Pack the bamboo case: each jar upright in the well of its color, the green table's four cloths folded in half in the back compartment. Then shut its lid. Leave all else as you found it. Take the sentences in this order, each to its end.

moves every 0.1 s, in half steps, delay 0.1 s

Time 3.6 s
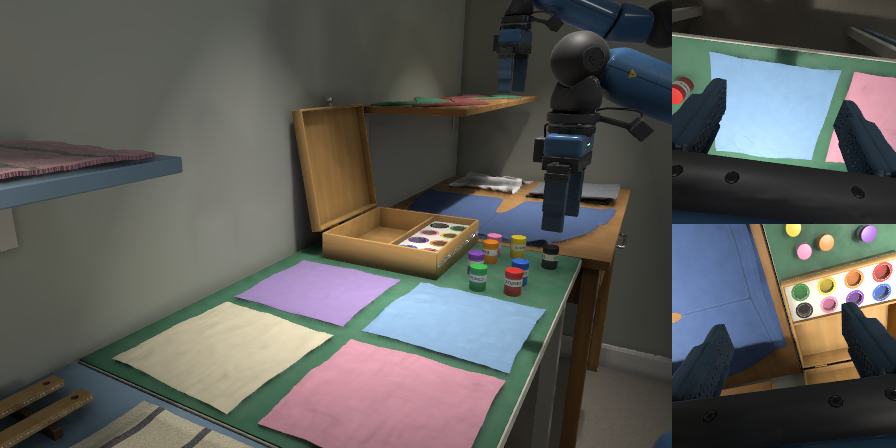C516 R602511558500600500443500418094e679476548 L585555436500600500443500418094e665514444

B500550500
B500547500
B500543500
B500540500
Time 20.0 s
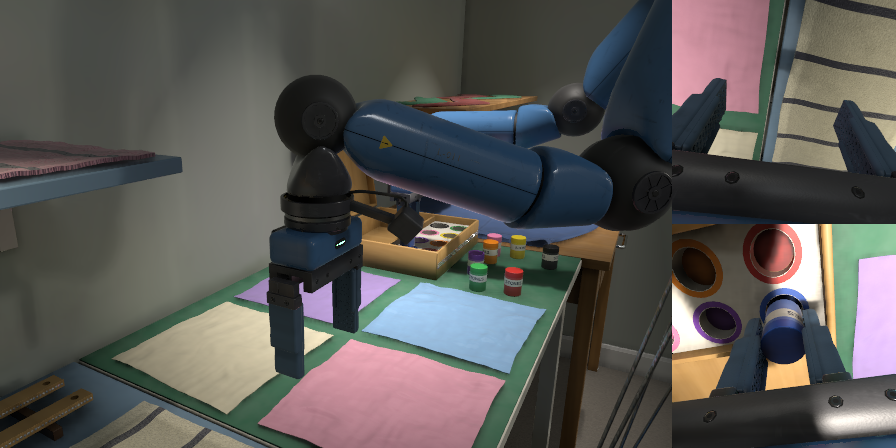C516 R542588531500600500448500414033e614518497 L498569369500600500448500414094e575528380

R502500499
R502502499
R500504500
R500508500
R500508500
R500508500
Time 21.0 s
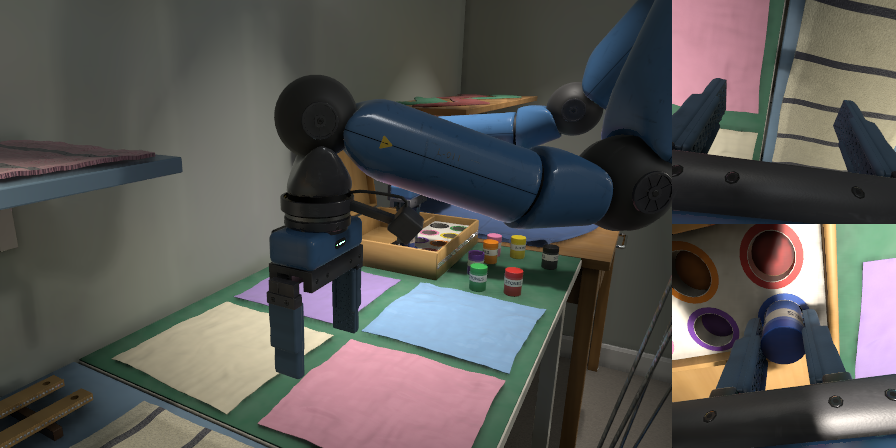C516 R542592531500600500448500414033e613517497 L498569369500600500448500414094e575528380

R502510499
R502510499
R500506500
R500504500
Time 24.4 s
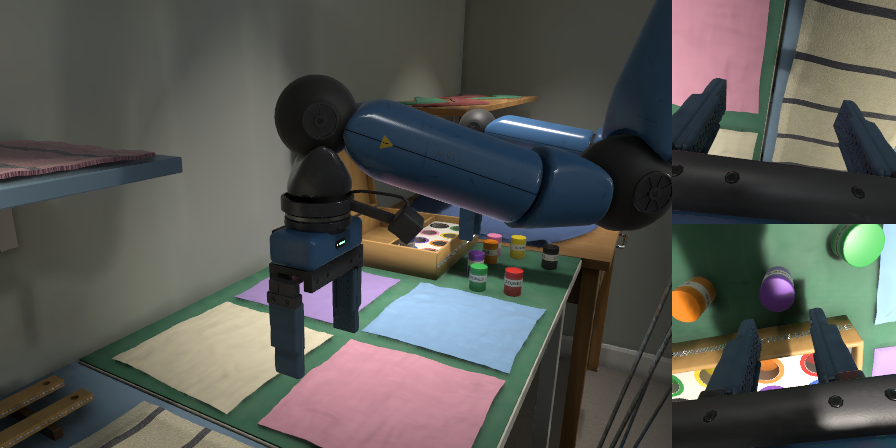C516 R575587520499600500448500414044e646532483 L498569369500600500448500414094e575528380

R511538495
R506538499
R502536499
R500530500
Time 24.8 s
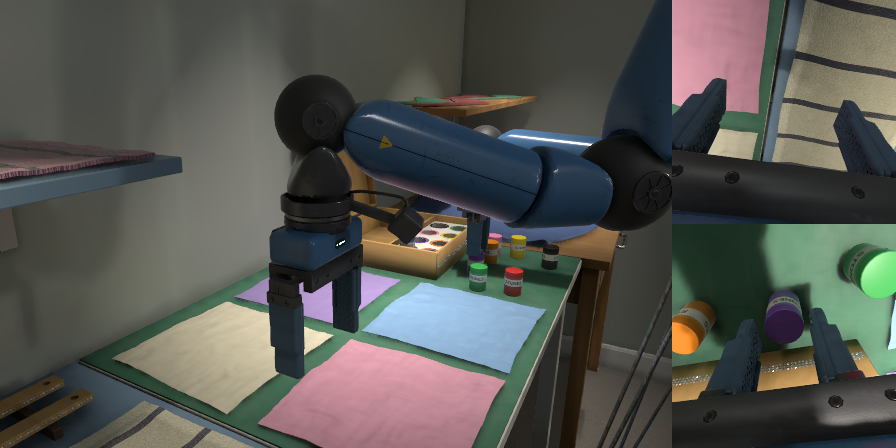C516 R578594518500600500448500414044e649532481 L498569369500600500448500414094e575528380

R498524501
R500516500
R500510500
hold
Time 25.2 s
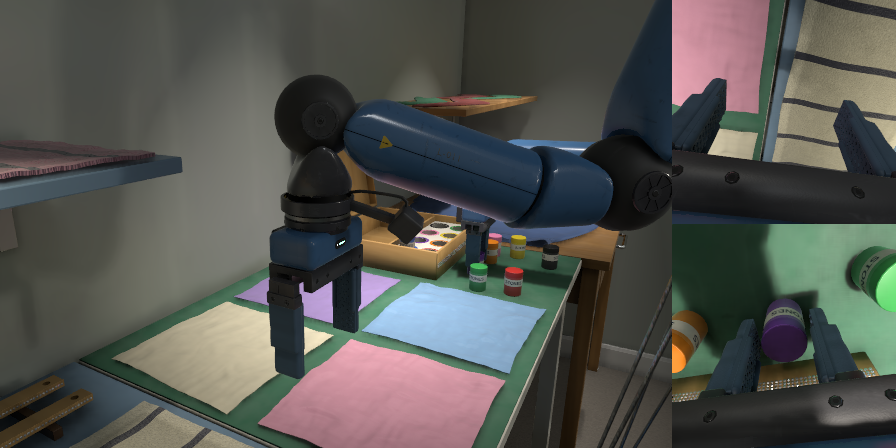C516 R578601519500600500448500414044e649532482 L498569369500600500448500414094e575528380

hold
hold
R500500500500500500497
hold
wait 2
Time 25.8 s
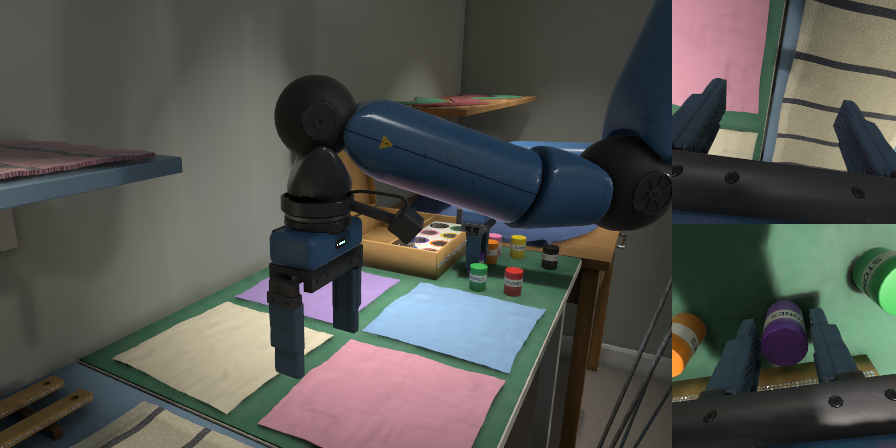C516 R578602519500600500448500414044e649532482 L498569369500600500448500414094e575528380

R500498500500500500497
hold
R500500500500500500497
hold
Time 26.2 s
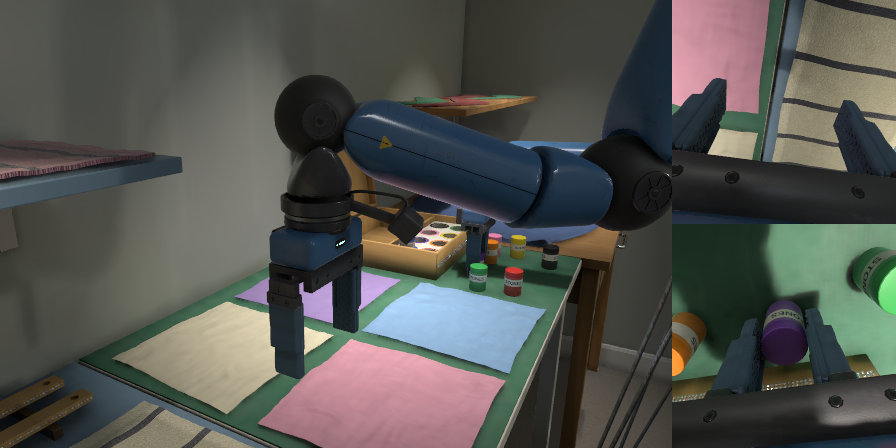C516 R578602519500600500448500414038e649532482 L498569369500600500448500414094e575528380

R500500500500500500497
hold
R500498500500500500497
hold
hold
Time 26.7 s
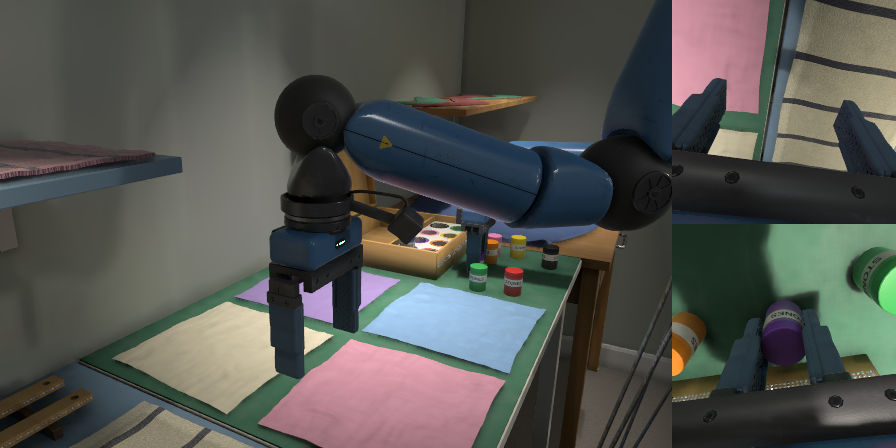C516 R578602519500600500448500414033e649532482 L498569369500600500448500414094e575528380

hold
R500494500
R502484499
R502470499
R500458500
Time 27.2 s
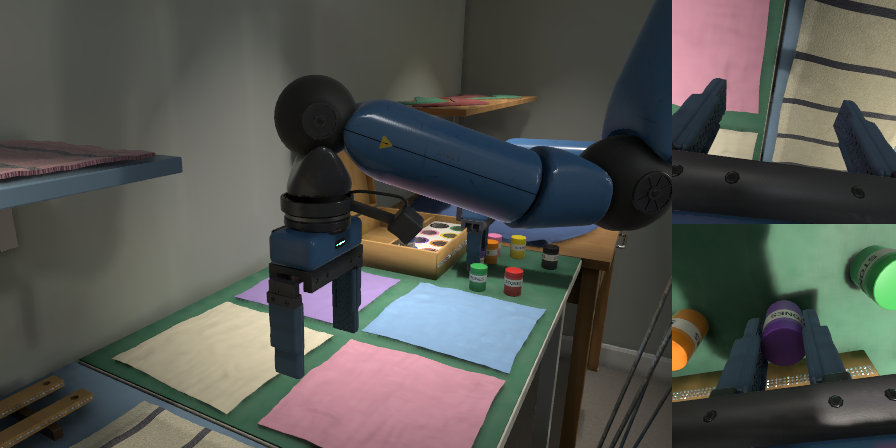C516 R578599519500600500448500414033e649532482 L498569369500600500448500414094e575528380

R498446504
R492440507
R484440517
R475446524
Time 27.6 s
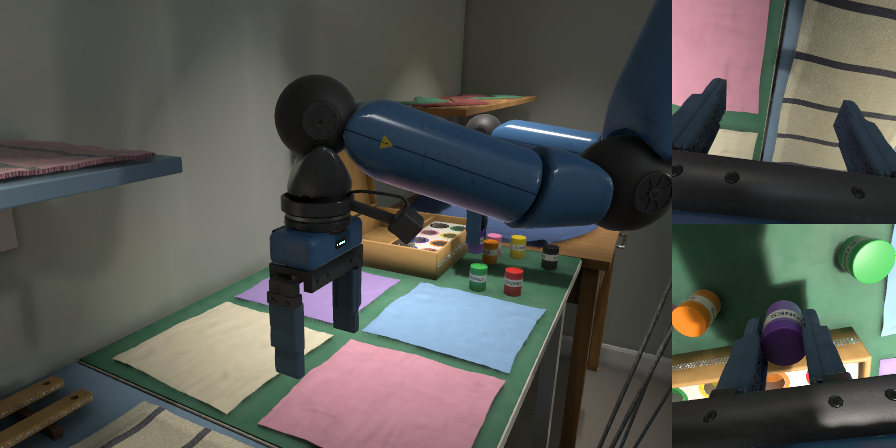C516 R577587520500600500448500414033e648532482 L498569369500600500448500414094e575528380

R463458536
R454470544
R447482551
R444492555
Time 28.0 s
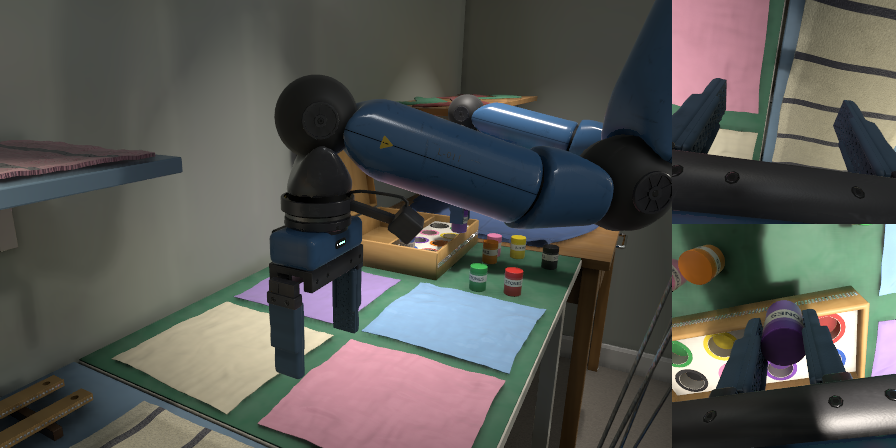C516 R569579528500600500448500414033e639530488 L498569369500600500448500414094e575528380

R444500555
R446504554
R454510547
R463516536
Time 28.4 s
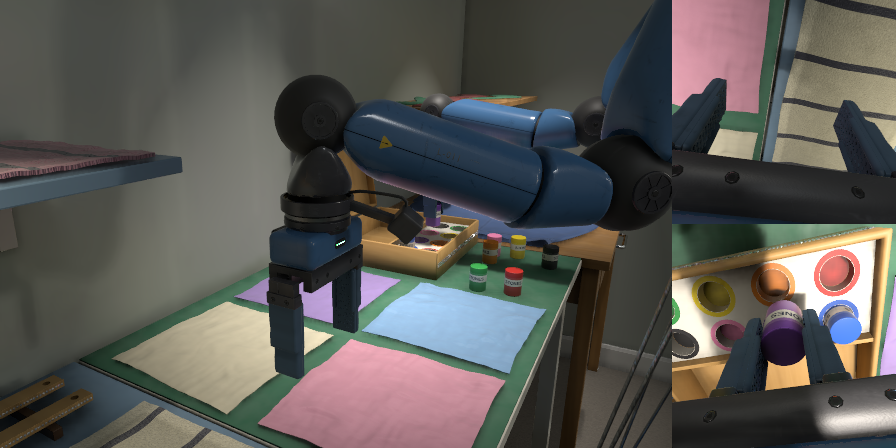C516 R558579539500600500448500414033e625523497 L498569369500600500448500414094e575528380

R475522524
R485526514
R494526506
R498522501
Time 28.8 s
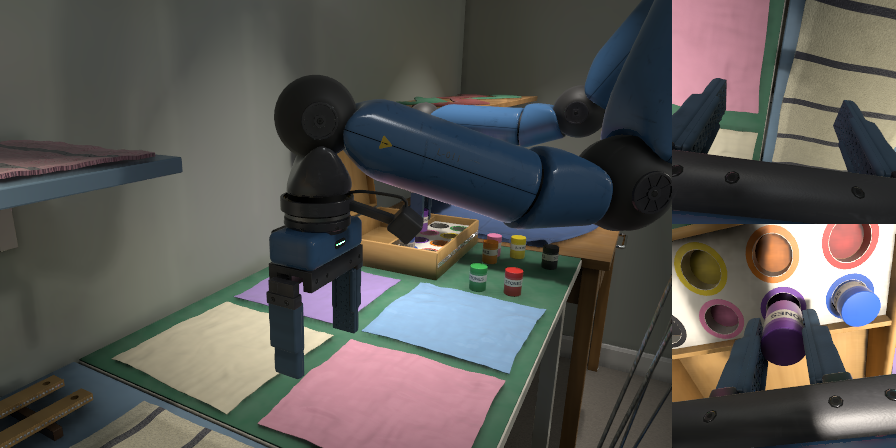C516 R551585545500600500448500414033e619519502 L498569369500600500448500414094e575528380

R500516500
R500510500
hold
hold
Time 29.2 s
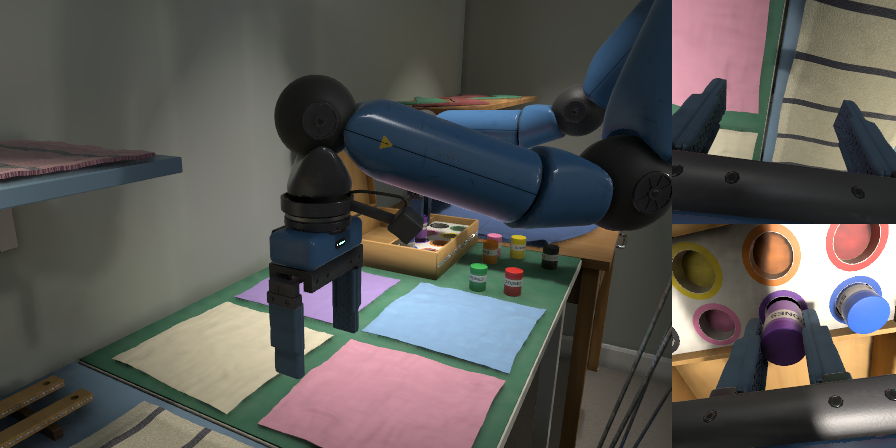C516 R551588545500600500448500414033e618518503 L498569369500600500448500414094e575528380

hold
R500500500
R500502500
R501506502
R501508502
R498510501
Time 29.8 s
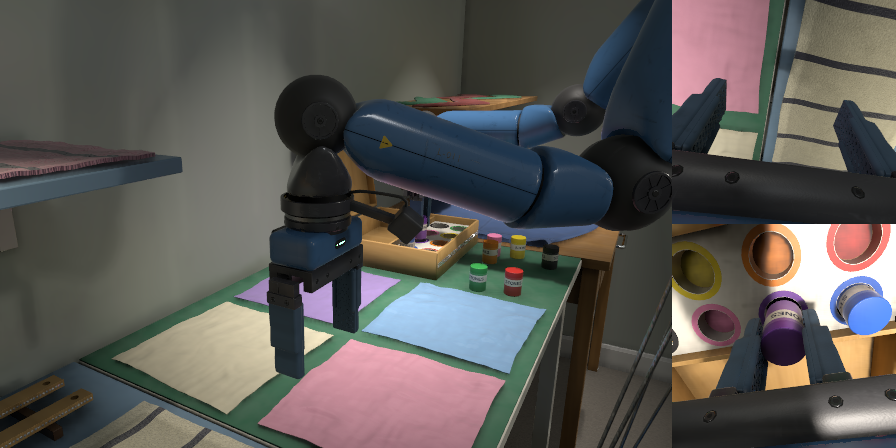C516 R551589545500600500448500414033e618518503 L498569369500600500448500414094e575528380

R498510501
R500508500
R502508499
R500510500
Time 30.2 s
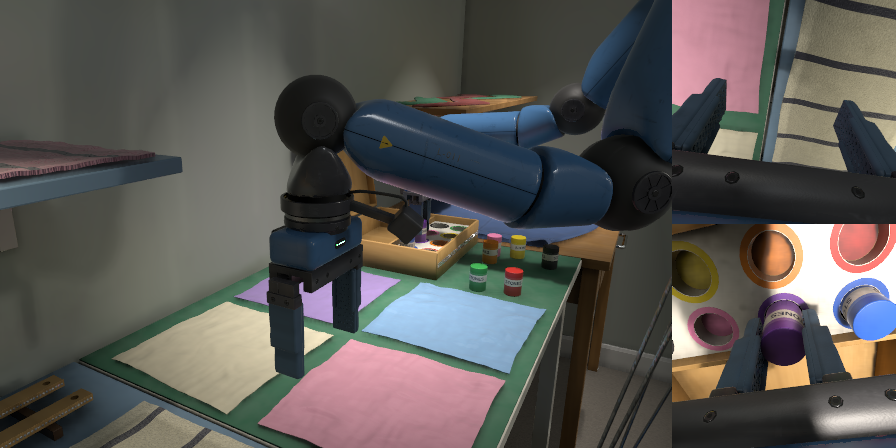C516 R551591545500600500448500414033e617518503 L498569369500600500448500414094e575528380

R500510500
R500510500
R500508500
R500506500
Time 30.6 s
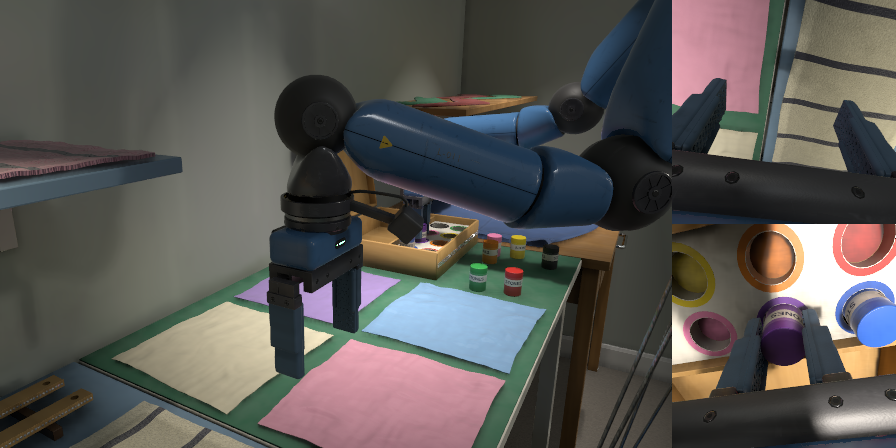C516 R551594545500600500448500414033e617517503 L498569369500600500448500414094e575528380

hold
hold
R502500499501500502511
hold
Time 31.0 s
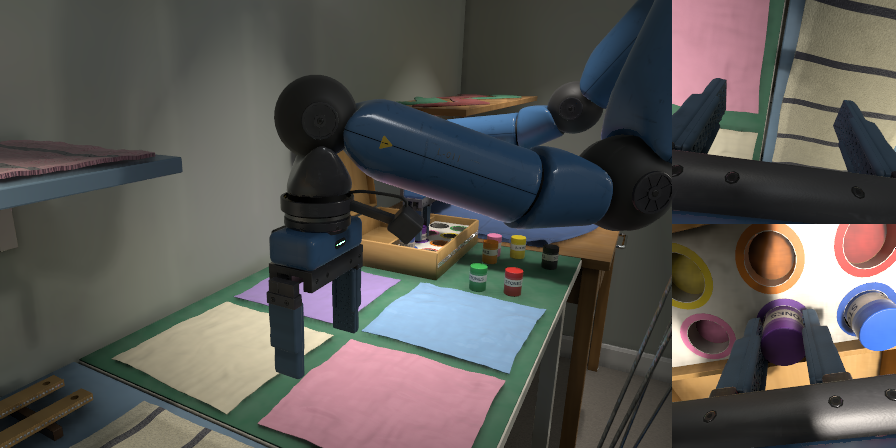C516 R551595546500600500448500414033e616517504 L498569369500600500448500414094e575528380

hold
hold
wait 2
R500494500
R500488500
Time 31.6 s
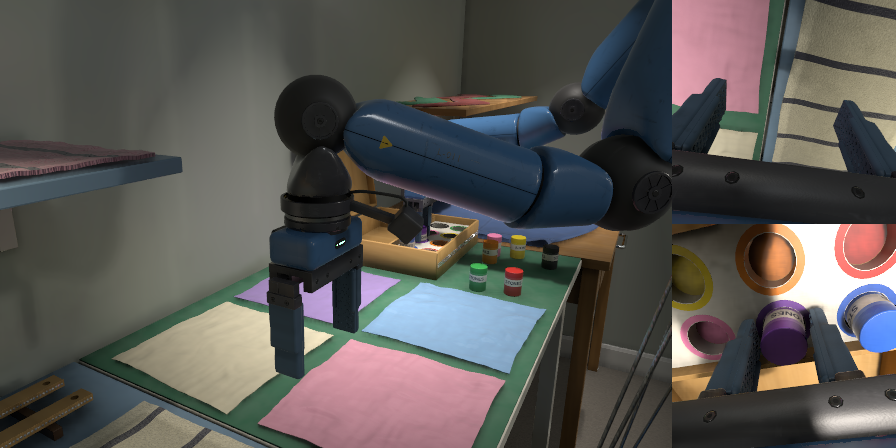C516 R551595545499600500448500414044e617517503 L498569369500600500448500414094e575528380

R500480500
R503472501
R511466498
R521464496
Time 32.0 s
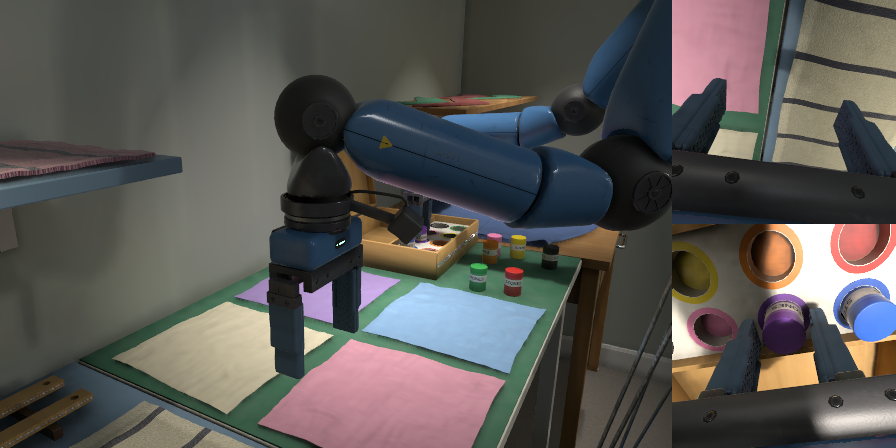C516 R551591546499600500448500414044e618518503 L498569369500600500448500414094e575528380

R538470493
R552476489
R567486487499500498500
R579496487
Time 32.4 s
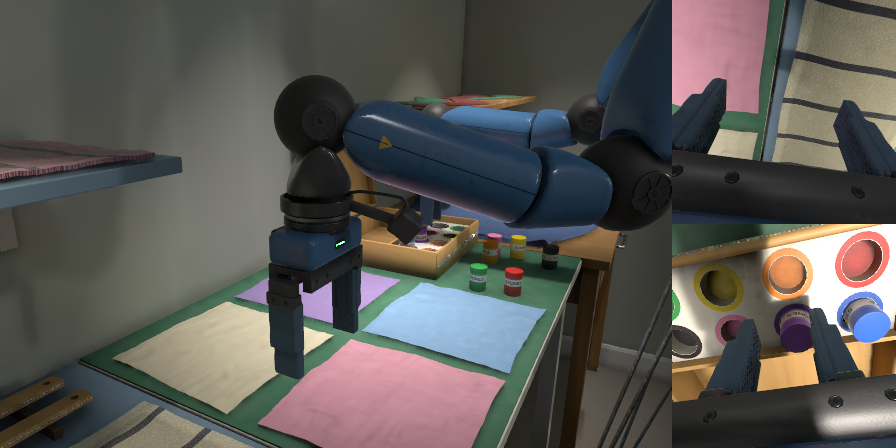C516 R559584544499600500448500414044e626523499 L498569369500600500448500414094e575528380

R584502484
R582504485
R578508486
R572514487499498498500
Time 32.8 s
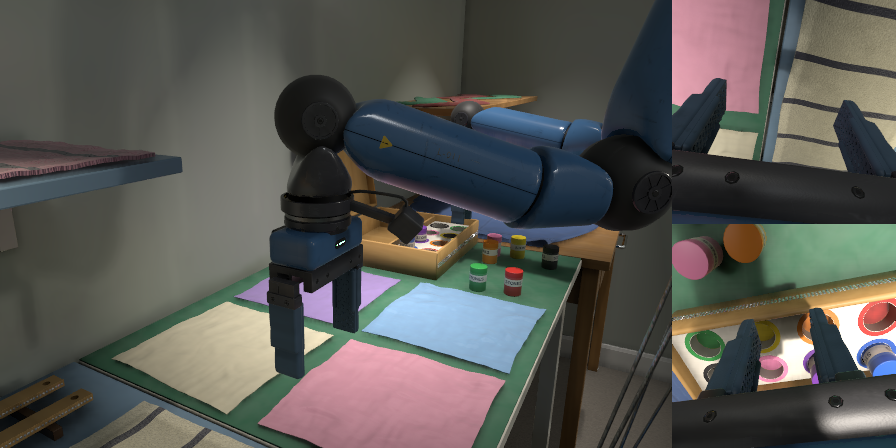C516 R577583541499600500448500414044e640529492 L498569369500600500448500414094e575528380

R558524488
R543530493
R526536496
R515538498
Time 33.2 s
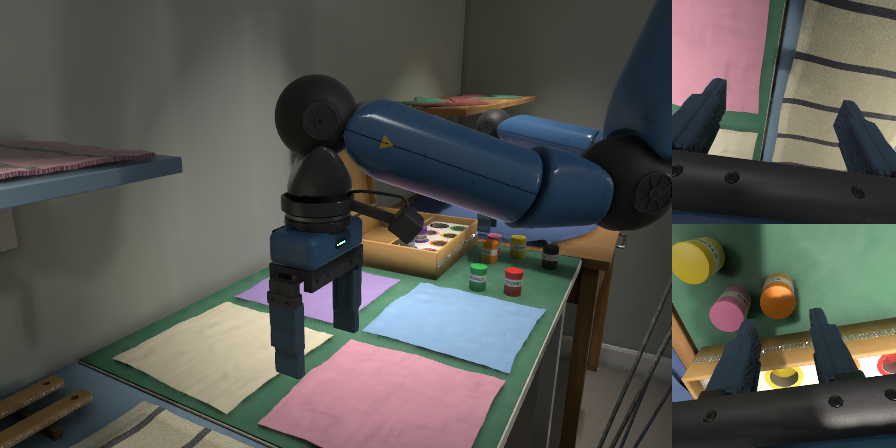C516 R590588539500600500449500414044e649532485 L498569369500600500448500414094e575528380

R506538499
R502538499
R500532500
R500526500
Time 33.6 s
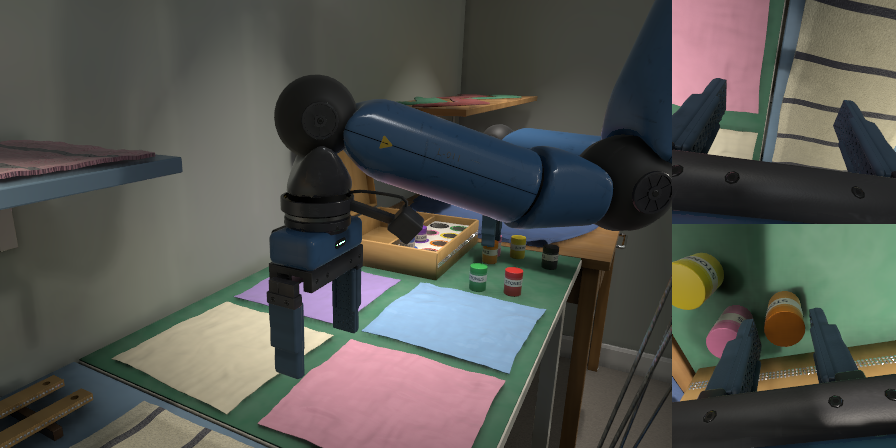C516 R592597538500600499449500414044e650532485 L498569369500600500448500414094e575528380

R500518500
R500510500
hold
R500500500
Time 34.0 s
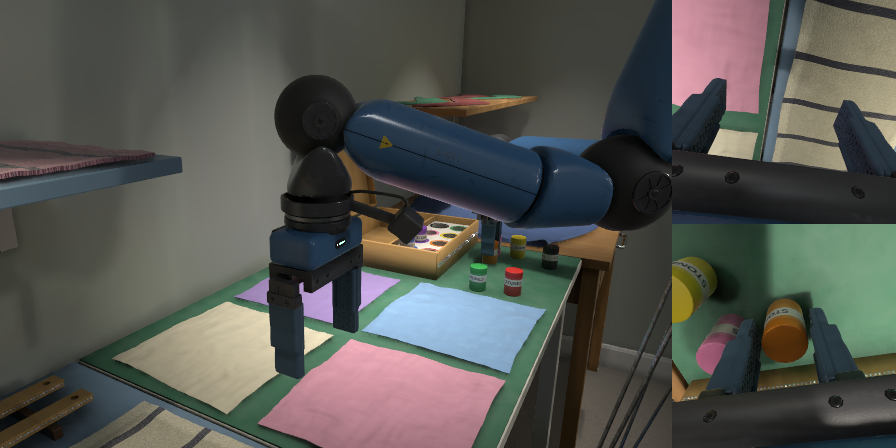C516 R592601538500600500449500414044e650532485 L498569369500600500448500414094e575528380

hold
hold
R500500500500500500497
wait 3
R500498500500500500497
hold
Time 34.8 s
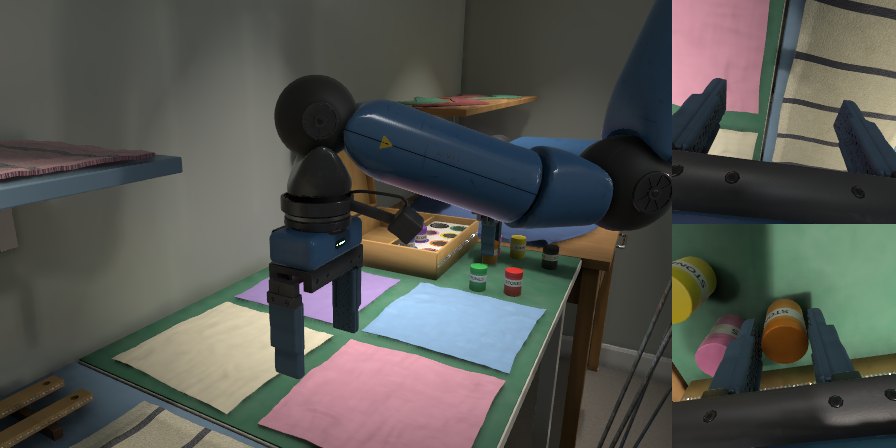C516 R592602538500600500449500414041e650532485 L498569369500600500448500414094e575528380

R500500500500500500497
hold
R500500500500500500497
hold
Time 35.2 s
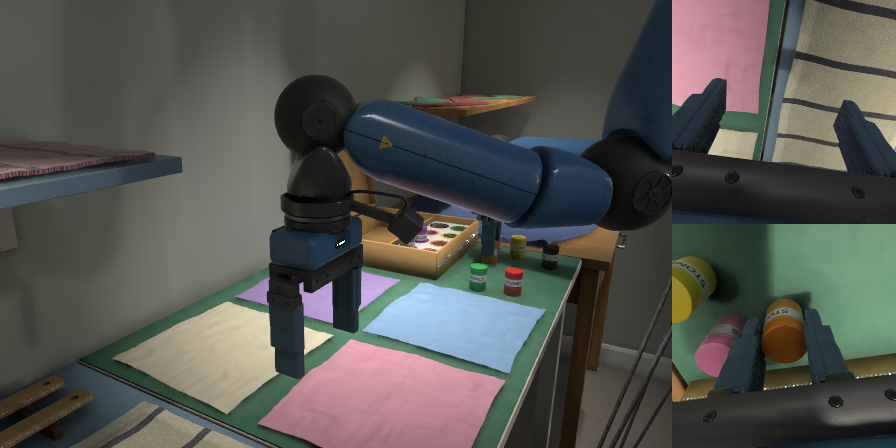C516 R592602538500600500449500414036e650532485 L498569369500600500448500414094e575528380

R502500499500500500497
hold
hold
R500500500500500500497
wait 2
R500492500
R500482500
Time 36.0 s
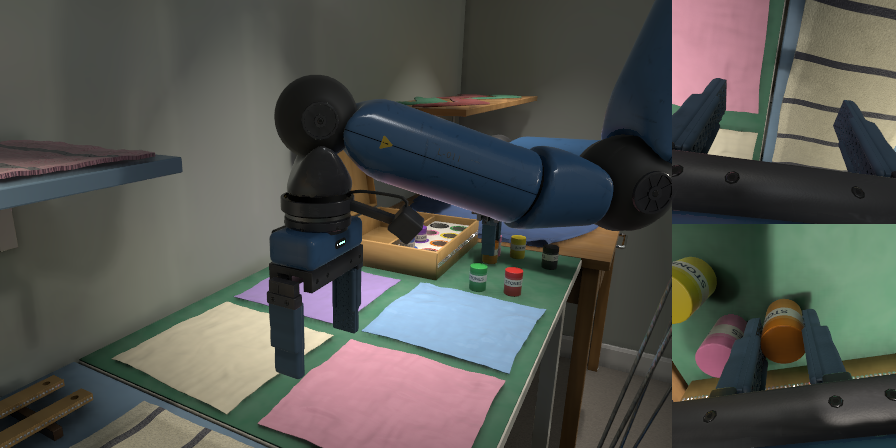C516 R592602538500600500449500414033e650532485 L498569369500600500448500414094e575528380

R500470500
R500458500
R496446500
R488438500
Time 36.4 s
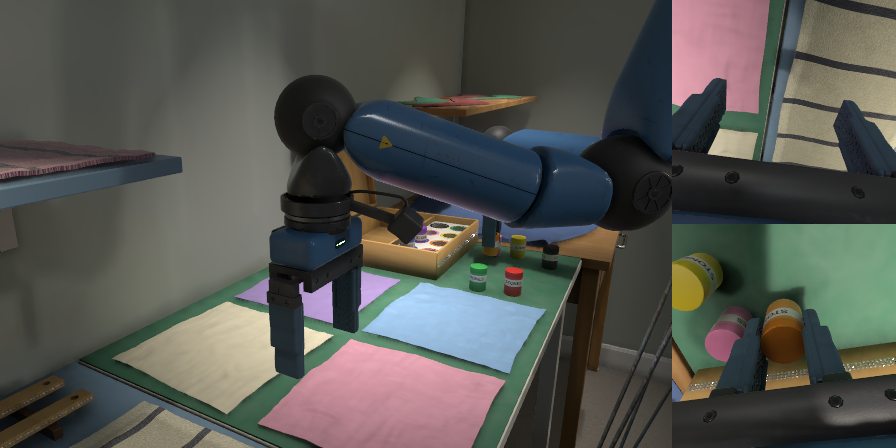C516 R592595538500600500449500414033e650532484 L498569369500600500448500414094e575528380

R475440501
R463446501
R449460501
R436472502500502500500
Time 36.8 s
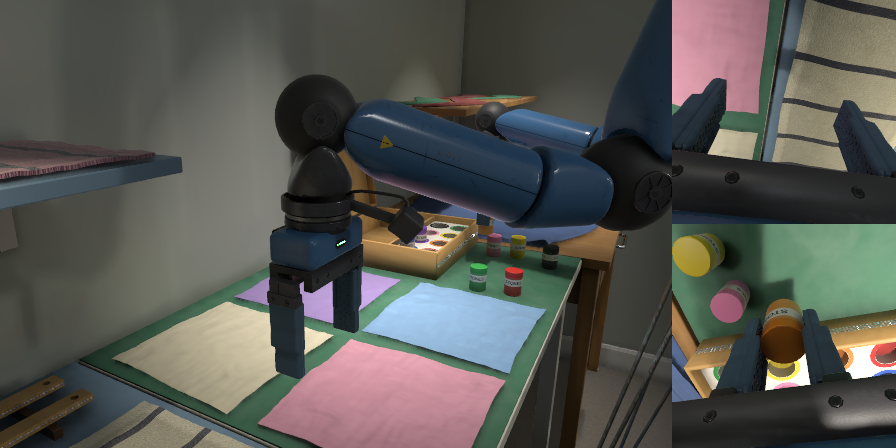C516 R587582538500600500449500414033e647531487 L498569369500600500448500414094e575528380

R428486501
R428498501
R436508502
R447516502
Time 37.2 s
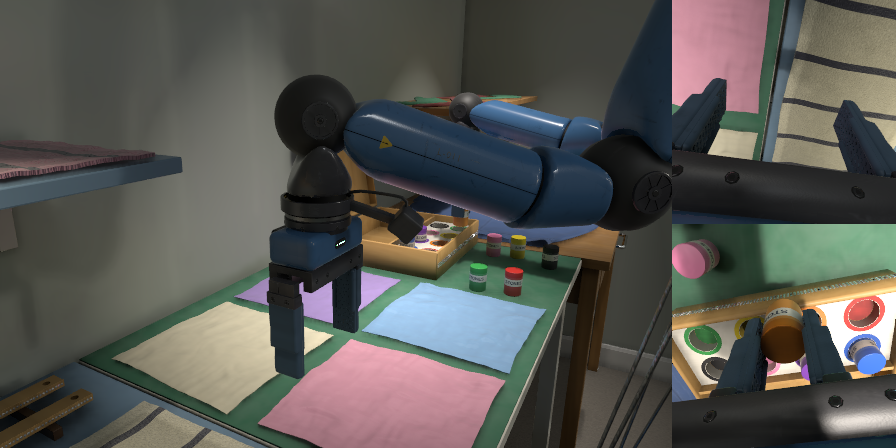C516 R573579539500600500448500414033e636528493 L498569369500600500448500414094e575528380

R465524500
R479528501
R490526499
R497522499
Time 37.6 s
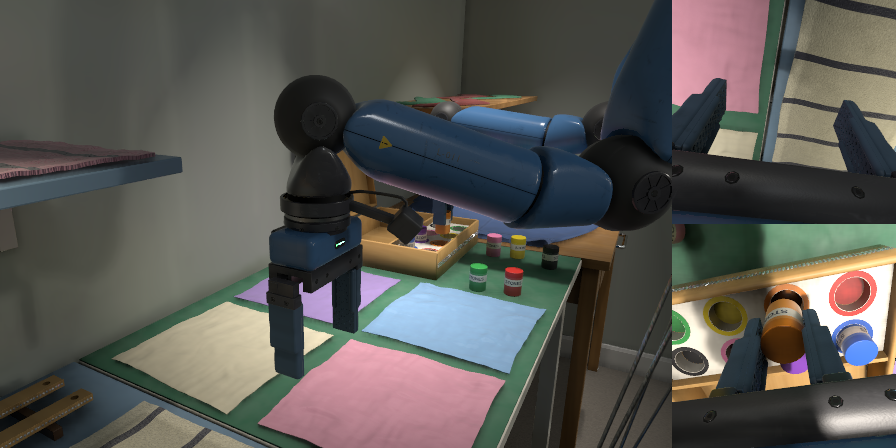C516 R563584539501600500448500414033e630525495 L498569369500600500448500414094e575528380

R502516499
R502508499
R500504500
hold
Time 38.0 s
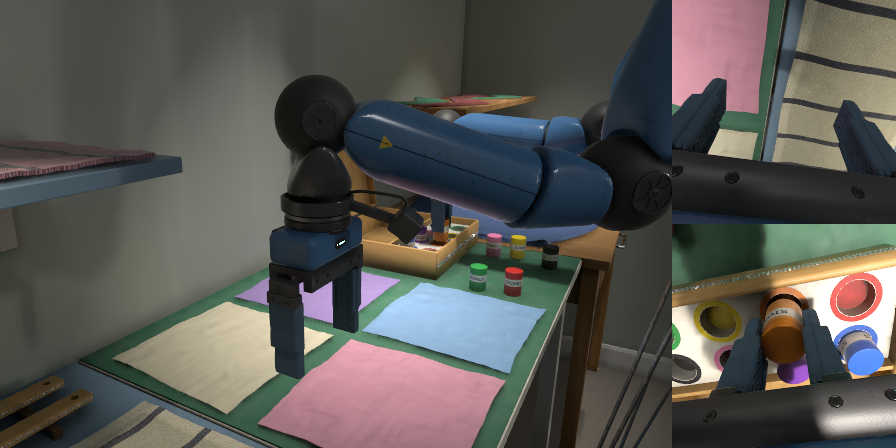C516 R562588539500600500448500414033e629525495 L498569369500600500448500414094e575528380

hold
hold
hold
R502502499
R502506499
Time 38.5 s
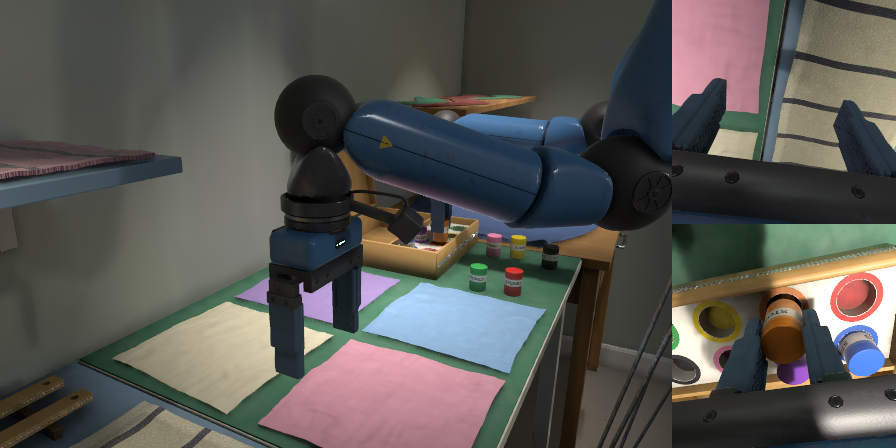C516 R562588539500600500448500414033e629525496 L498569369500600500448500414094e575528380

R500508500
R500510500
R500510500
R502510499
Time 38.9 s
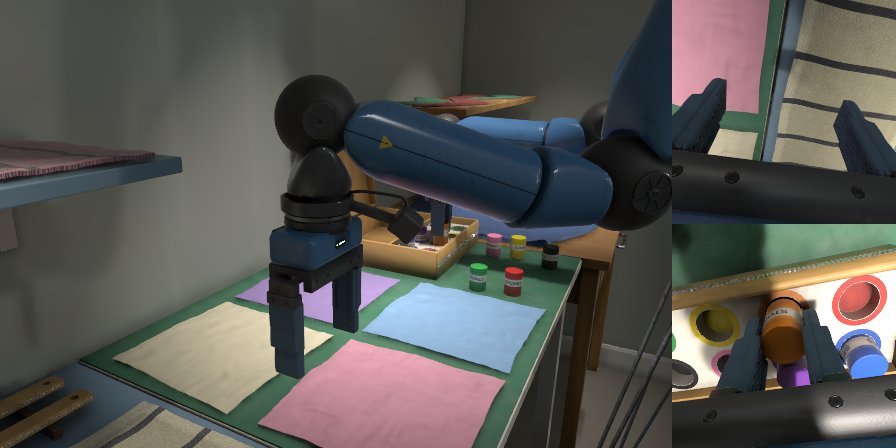C516 R562590539500600500448500414033e629525496 L498569369500600500448500414094e575528380

R500510500
R500510500
R500510500
R500510500
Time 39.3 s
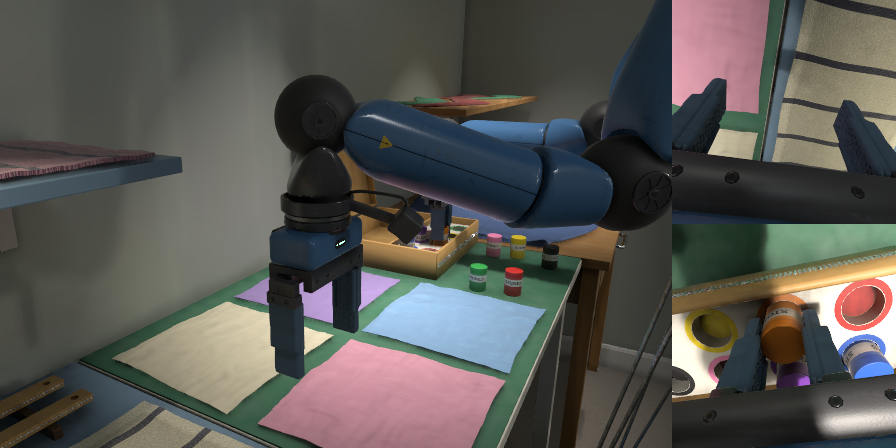C516 R562593539500600500448500414033e629525496 L498569369500600500448500414094e575528380

R500508500
hold
R502502499
hold
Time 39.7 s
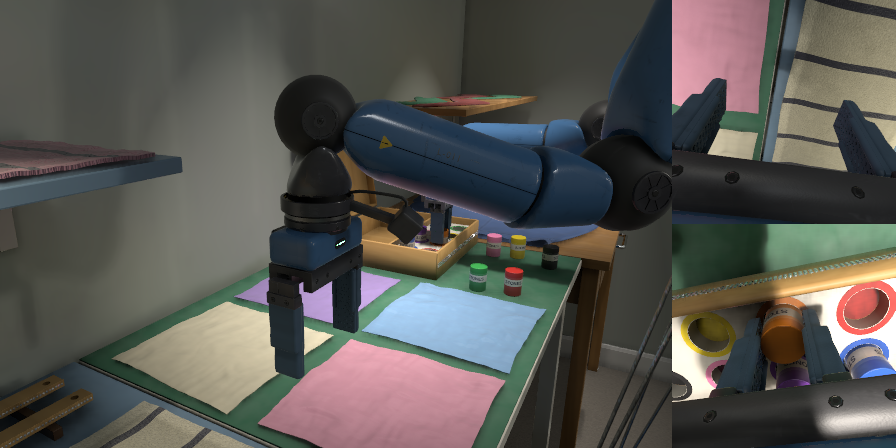C516 R562594539500600500448500414033e629525496 L498569369500600500448500414094e575528380

hold
hold
R500500500500502500511
hold
hold
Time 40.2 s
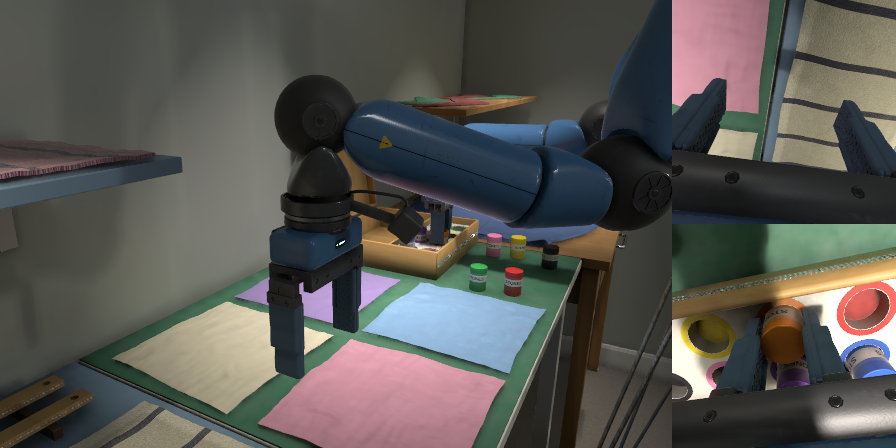C516 R562595539500600500448500415033e629525496 L498569369500600500448500414094e575528380

hold
hold
hold
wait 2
R500494500
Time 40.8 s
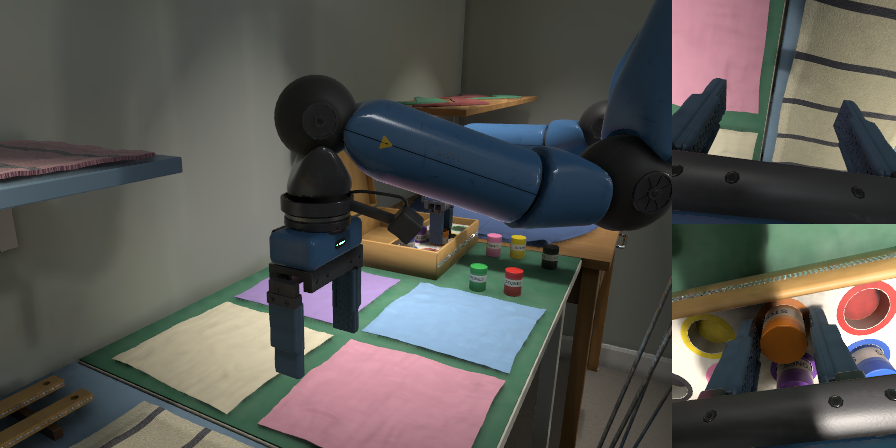C516 R562595539500600500448500415044e629525496 L498569369500600500448500414094e575528380

R500486500
R503478501
R505470501
R514464503
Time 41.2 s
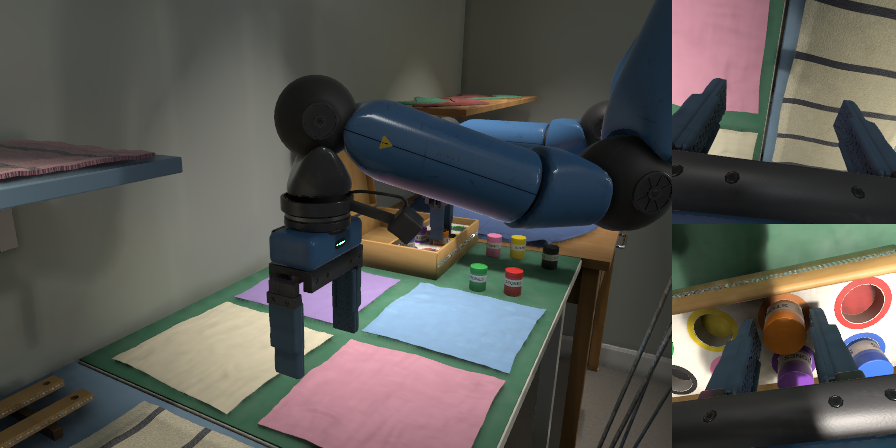C516 R563591539500600500448500415044e629525496 L498569369500600500448500414094e575528380

R524464509
R542470515
R561480519500498500500
R573490524
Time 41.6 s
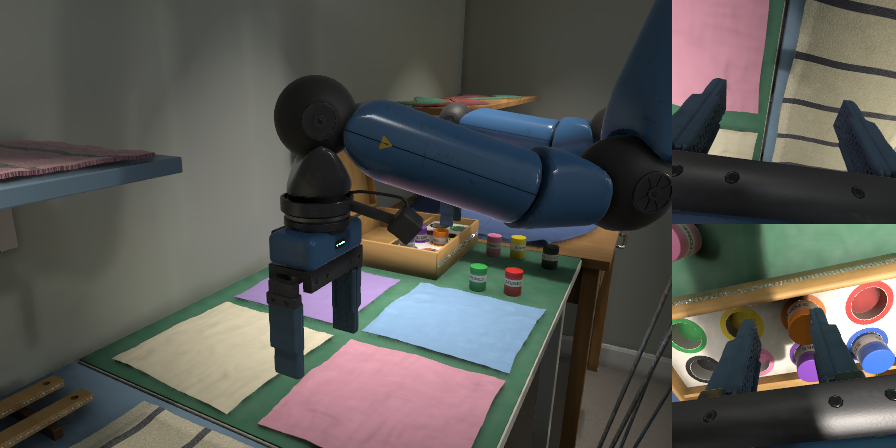C516 R568584541500600500448500415044e633527494 L498569369500600500448500414094e575528380

R581500526
R581506526
R576512524
R564520520
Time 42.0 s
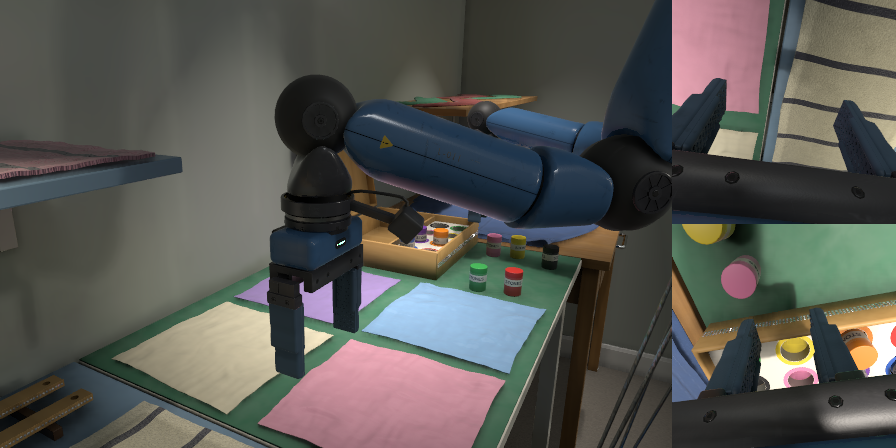C516 R587584547500600500449500414044e643530491 L498569369500600500448500414094e575528380

R550528517
R533536513
R519540507
R508540502
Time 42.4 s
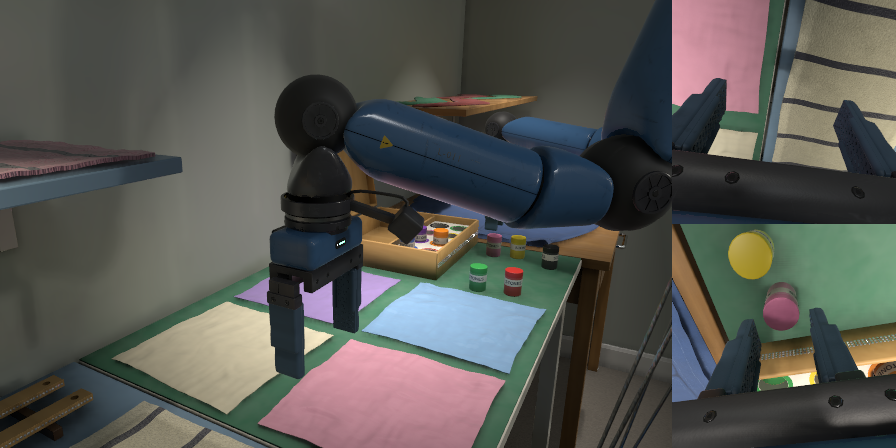C516 R597591550500600500449500414044e648531489 L498569369500600500448500414094e575528380

R503538501
R500534500
R500528500
R500520500
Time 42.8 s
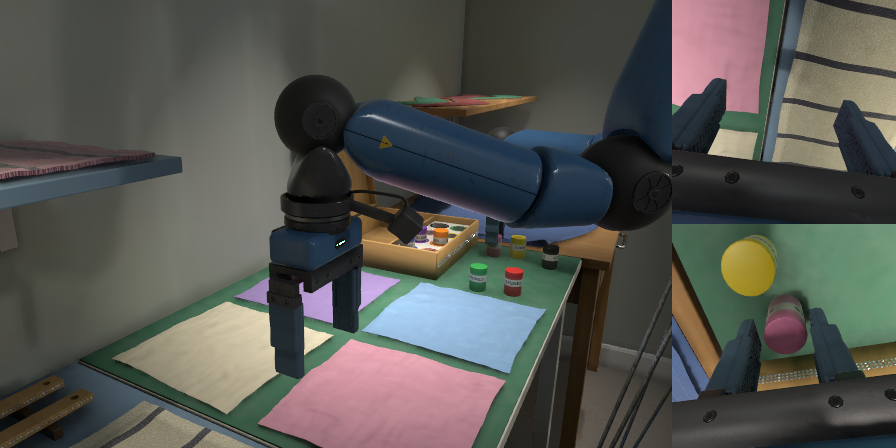C516 R598599550500600500449500414044e648531489 L498569369500600500448500414094e575528380

R500512500
hold
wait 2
R500500500500500500497
hold
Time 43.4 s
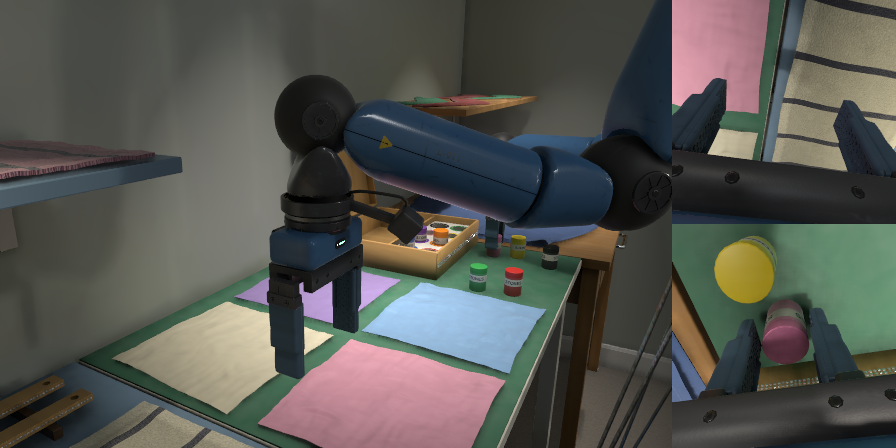C516 R597601550500600500449500414044e648531490 L498569369500600500448500414094e575528380

hold
hold
R500498500500500500497
hold
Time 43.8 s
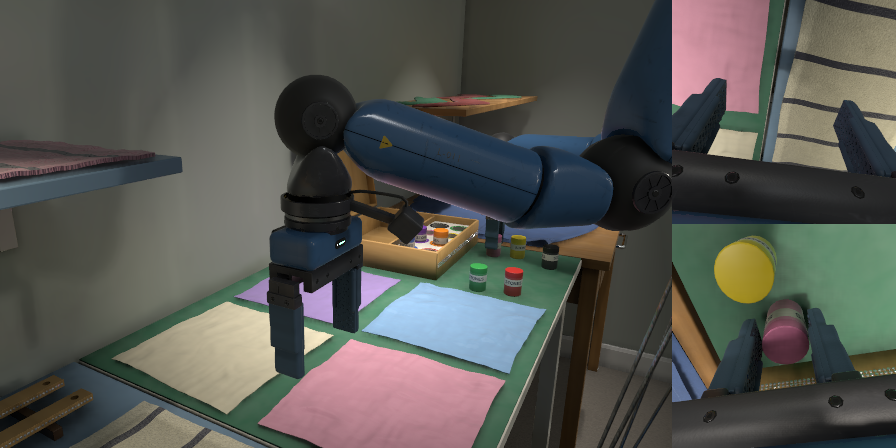C516 R597602550500600500449500414038e648531490 L498569369500600500448500414094e575528380

R500500500500500500497
hold
R500500500500500500497
hold
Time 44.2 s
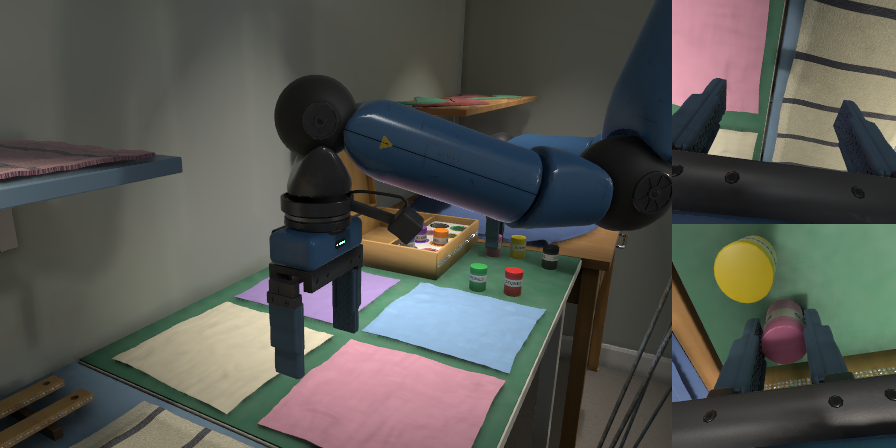C516 R597602550500600500449500414033e648531490 L498569369500600500448500414094e575528380

R502500499500500500497
hold
hold
R500500500500500500497
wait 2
R500492500
R500484500
R500470500
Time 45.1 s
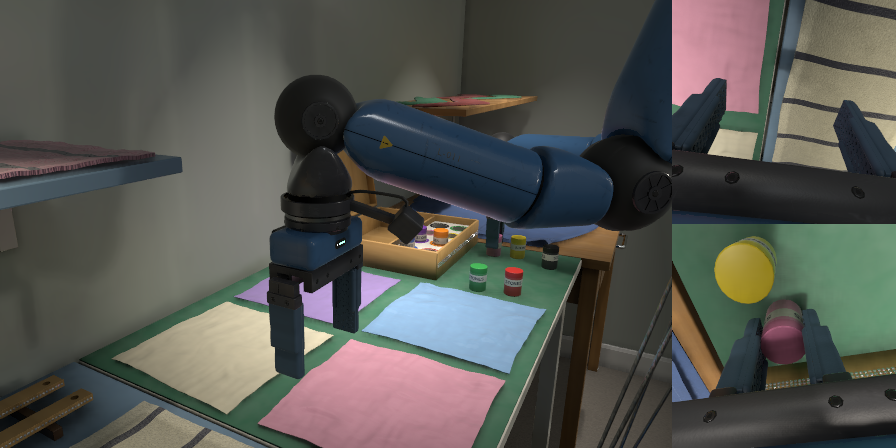C516 R597601550500600500449500414033e648531490 L498569369500600500448500414094e575528380

R500456500
R496444500
R489440502
R478440506
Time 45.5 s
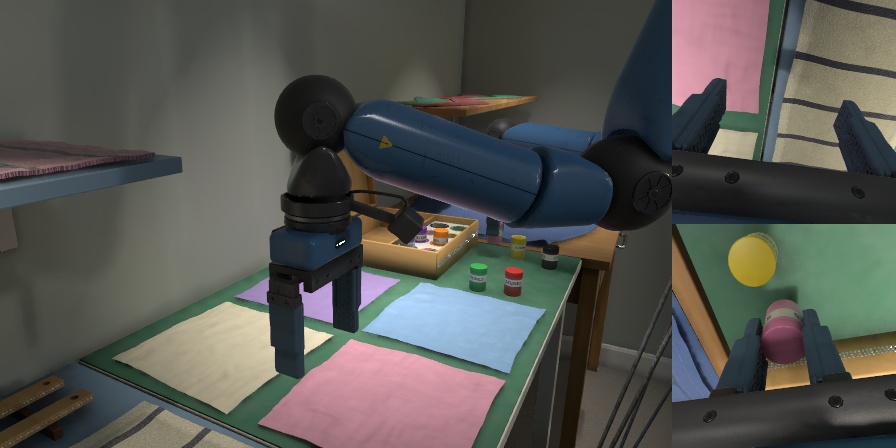C516 R597592550500600500449500414033e649531489 L498569369500600500448500414094e575528380

R464446510
R448458515
R438472517
R429484517
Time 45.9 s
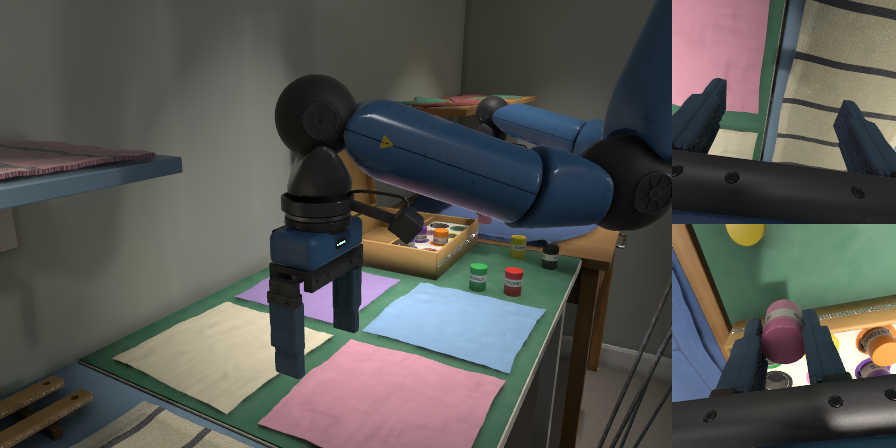C516 R589580553500600500449500414033e643530494 L498569369500600500448500414094e575528380

R424492521
R422498522
R425504520
R438510517
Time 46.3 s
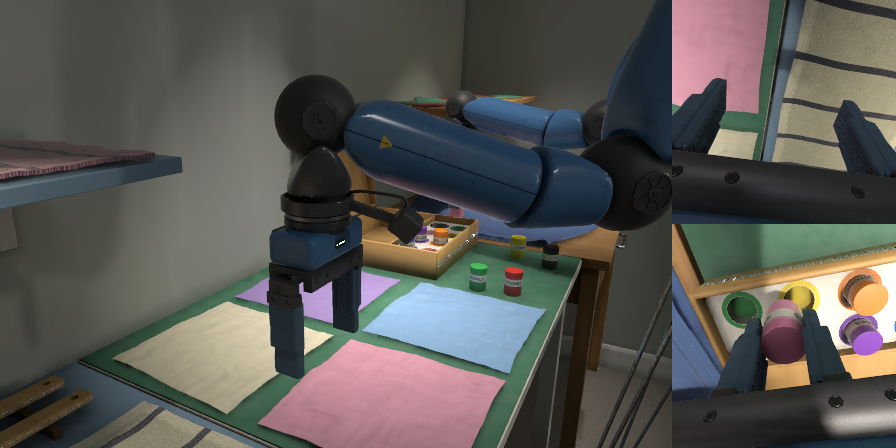C516 R573578557501600500449500414033e631524503 L498569369500600500448500414094e575528380

R450516514
R466522509
R480528505
R491528501
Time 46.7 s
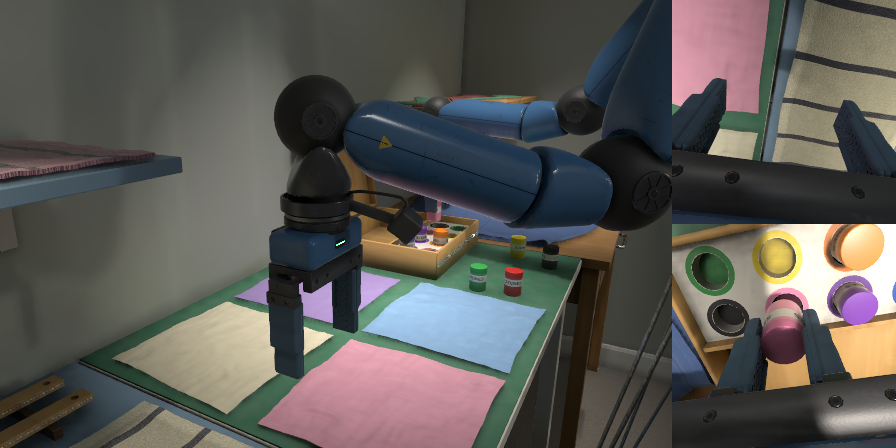C516 R561582560501600500449500414033e622518508 L498569369500600500448500414094e575528380

R497520499
R500514500
R500508500
R500504500501500502500
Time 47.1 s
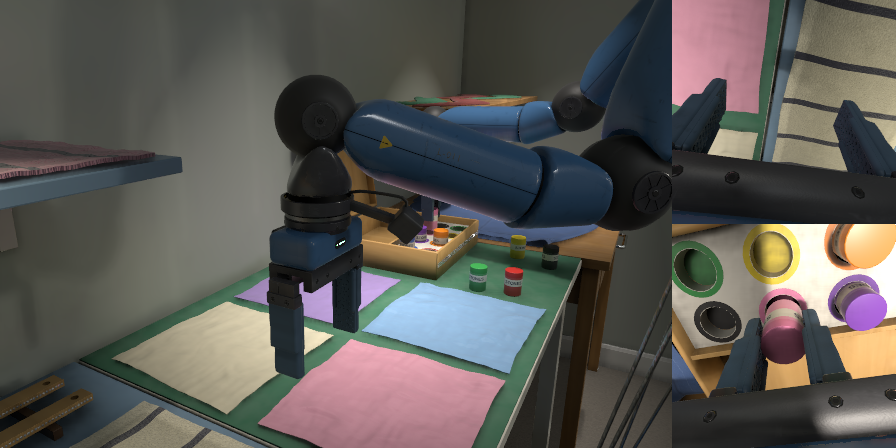C516 R560587560500600500449500414033e620517509 L498569369500600500448500414094e575528380

hold
hold
hold
hold
R501502502
